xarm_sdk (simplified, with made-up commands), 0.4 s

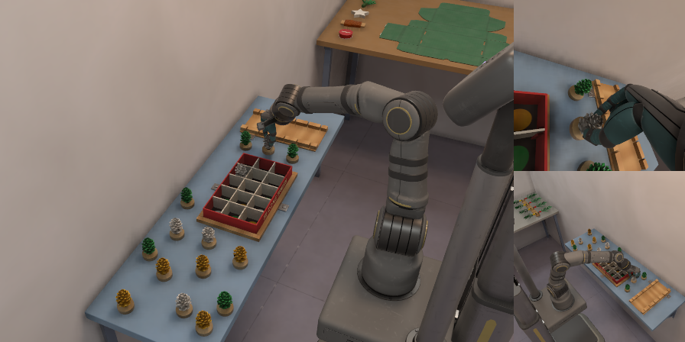R 470 -223 65, 0 0 -100, 71 -71 0, 13, tips 13 22 104, 13 57 105, 6 37 56. Base. Camera 13 876 966, 31 -69 -65, -91 -41 0
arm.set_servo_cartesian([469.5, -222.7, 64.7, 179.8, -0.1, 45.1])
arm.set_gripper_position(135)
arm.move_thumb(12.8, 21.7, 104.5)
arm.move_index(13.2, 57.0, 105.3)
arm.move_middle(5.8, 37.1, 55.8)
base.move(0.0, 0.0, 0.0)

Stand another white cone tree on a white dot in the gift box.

arm.set_servo_cartesian([423.1, -166.1, 96.9, 180.4, 0.1, 45.1])
arm.set_gripper_position(0)
arm.move_thumb(13.8, 33.5, 101.6)
arm.move_index(14.7, 45.3, 102.4)
arm.move_middle(5.8, 37.6, 53.2)
base.move(0.1, 0.0, 0.0)
